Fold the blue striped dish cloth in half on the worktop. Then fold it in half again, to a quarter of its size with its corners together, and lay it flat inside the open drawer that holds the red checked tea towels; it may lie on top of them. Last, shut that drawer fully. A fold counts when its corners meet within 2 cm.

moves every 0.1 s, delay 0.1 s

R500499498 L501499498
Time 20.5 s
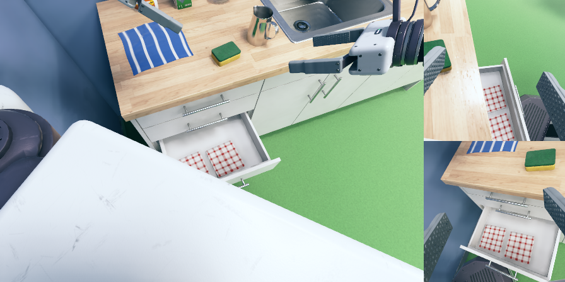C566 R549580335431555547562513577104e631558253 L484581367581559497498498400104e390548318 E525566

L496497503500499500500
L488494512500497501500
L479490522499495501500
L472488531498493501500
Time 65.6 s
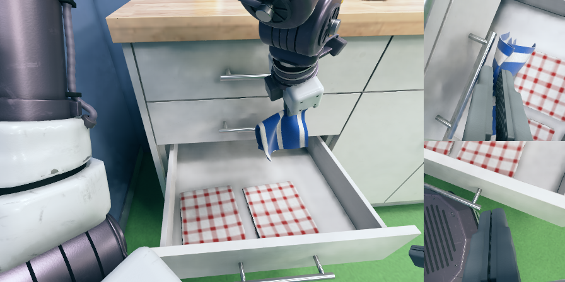C541 R576588281458576549576500565000e633552196 L545565345530586542525536410006e467476308 E540541

R499521500e500522501 L500521499e502522501
R499520500e500522501 L500520499e501522501
R499521500e500522501 L499521500e501522501
R499521500e500522500 L499520500e501522501
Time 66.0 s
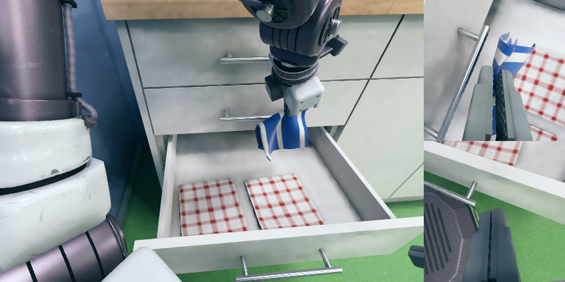C541 R575588281458576549576500565000e633552196 L545565344530586542525536410006e467476308 E540541

R500520500e500522501 L499520500e501522501
R500518500e500520501 L499518499e500521500
R499515499e500518501 L499515500e499520498
R499511499e500515501 L499511500e500516498
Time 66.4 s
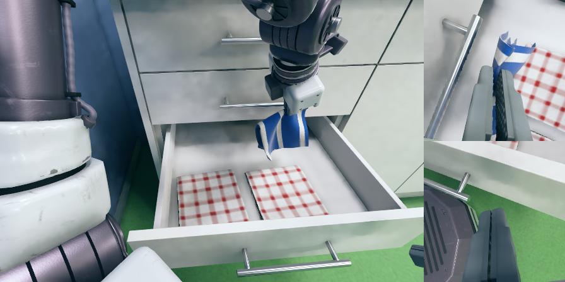C542 R576587281458576549576500565000e633551196 L545564344530586542525536410006e467476308 E540541

R499508500e500511501 L499508500e501511500
R499505500 L499505499e502506502
Le502503502
hold
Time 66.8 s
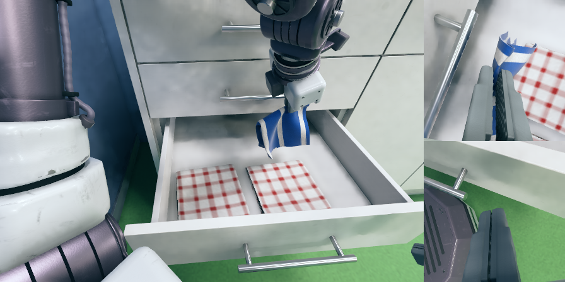C542 R576586281458576549576500565000e633552196 L545563344530586542525536410006e466477307 E540541

hold
hold
hold
hold
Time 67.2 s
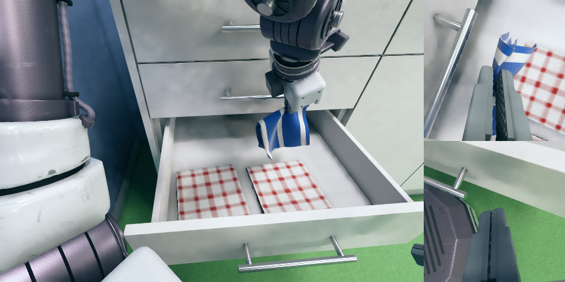C541 R576586281458576549576500565000e633552196 L545563345530586542525536410006e466477307 E540541

hold
hold
hold
L491504502503500500500e495505508
L481509505505500500500e488509515
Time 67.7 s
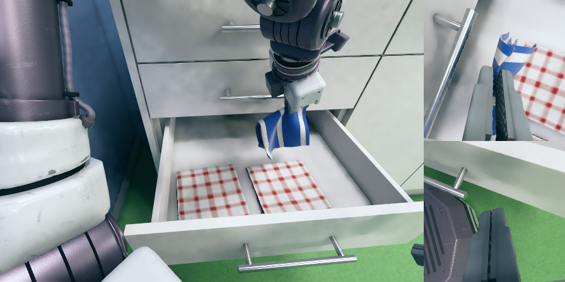C541 R576586281458576549576500565000e633552196 L545563345530585543525536410006e466477307 E540541

L474512507506500500500e484513520
L473513507507500500500e485515523
L480516506507500500500e494516523
L490519505505500500500e505516522
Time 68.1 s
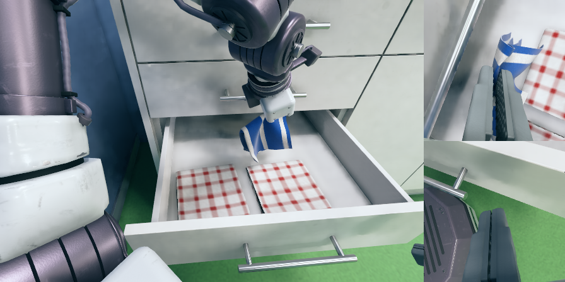C542 R576586281458576549576500565000e633552196 L534568347530581551525545414006e460481315 E540541

L504520503503500501500e519516520
L515519501e528516519
L520517499e531515516
L520516495499500500500e529512511
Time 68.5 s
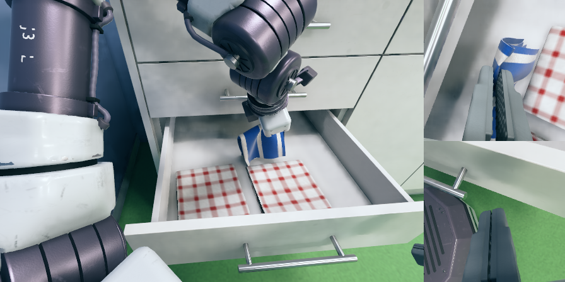C542 R576586281458576549576500565000e633552196 L537576348529579553524548416006e466488323 E540541

L519513485496500499500e525506503
L517509475494500499500
L516506470493500499500
L515507470492500499500
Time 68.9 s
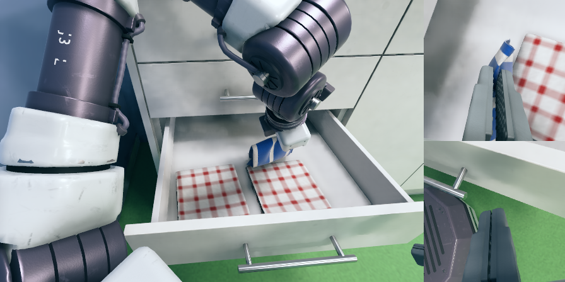C542 R575586281458576549576500565000e633552196 L545582341529582549525543413006e476490325 E540541

L513511471489500499500
L511514472486500499500
L509516474484500498500
L508517475485500498500
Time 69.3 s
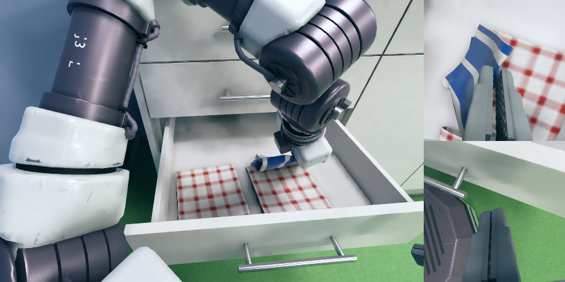C541 R575586281458576549576500565000e633552196 L550586331530588537526530408006e481492325 E540541

L507517477486500499500e502514512
L506516480488501499500e503513511
L505516482490501499500
L504516484491500499500
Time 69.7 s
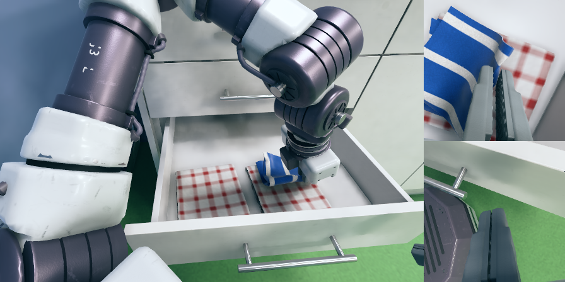C541 R575586281458576549576500565000e633552196 L554594320532593517526509404006e482498330 E540541

L504513486493500499500
L503512489
L501509494497500500500
hold
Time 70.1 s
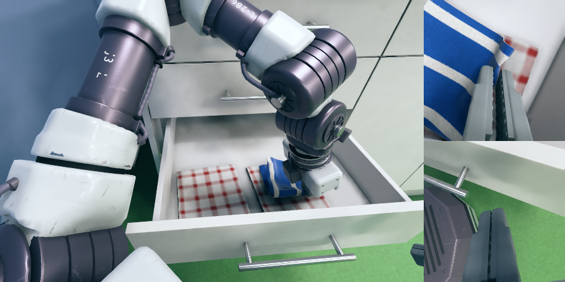C541 R576586281458576550576500565000e634552198 L556599316533594510526502403006e485502335 E540541

L500502501499500500500
R500500502
hold
L499503501e501489491
Le503478480
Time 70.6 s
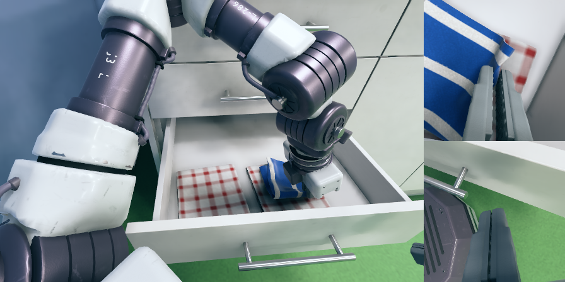C541 R576586282458576550576500564000e634552198 L556599316533594510526501403006e486503335 E540541

Le504472474
L499497498e506473473
L498498498e508475471
Le509478470
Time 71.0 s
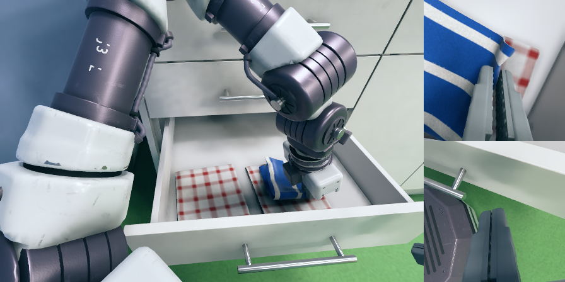C542 R576586281458576549576500565000e633552196 L556600315533594509526500403006e487492324 E540541

Le511481470
Le509488479
L500499501
hold
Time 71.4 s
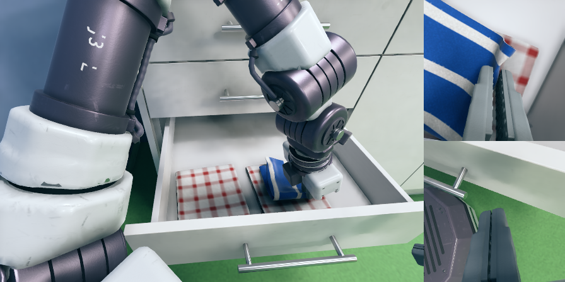C541 R576586281458576549576500565000e633552196 L556600315533594509526501403006e491484312 E540541

hold
hold
L500497498500500500505
L500495496500500500512e497501503
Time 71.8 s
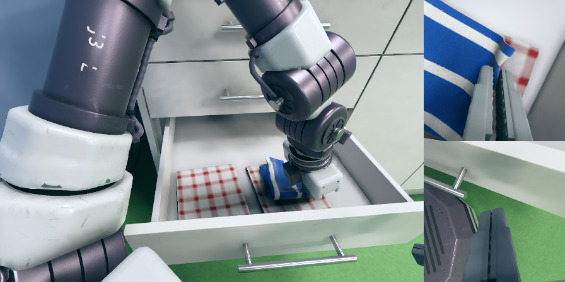C541 R576586281458576549576500565000e633552196 L556600315533594509526500403006e491484312 E540541

L500494495e495501506
L499494496500500500512e495502506
L500494497e496501504
L500495496e497501504
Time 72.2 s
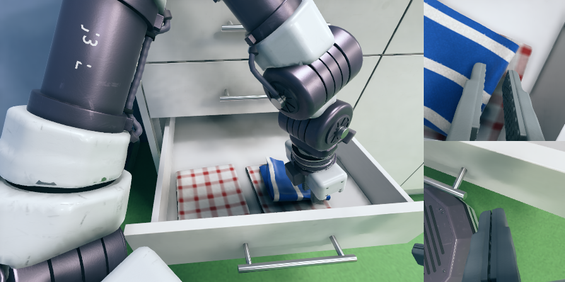C541 R576586281458576549576500565000e633552196 L556598313533594509526500403023e489484313 E540541

Le498501503
L499498499
hold
hold
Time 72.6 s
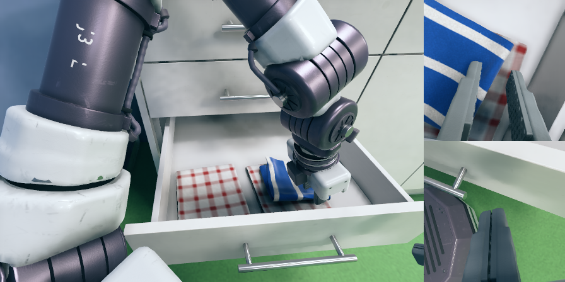C541 R576586281458576549576500565000e633552196 L556596312533594509526500403027e488485314 E540541

hold
hold
L499500500
L499500501
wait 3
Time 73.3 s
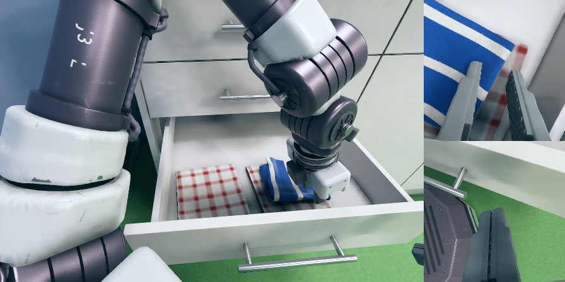C541 R576586281458576549576500565000e633552196 L556596312533594509526500403027e488485314 E540541

L499492500501500499503e495500503
L500482501502501499510e489499505
L501472502503501500500e486497503
L503465505505500501526e487496500
